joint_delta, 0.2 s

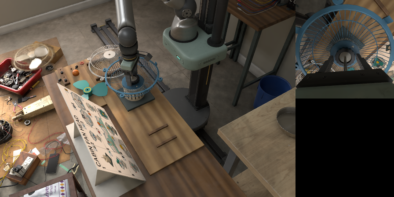R joints 24 45 70 113 -51 61 -67, 452 211 959, 0 0 -100, 69 72 0, 73. Torso joints 531. Base. Camera 744 1024 1797, -27 -60 -76, -89 45 -4

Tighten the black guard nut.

R500499500500501499502500 B500500500
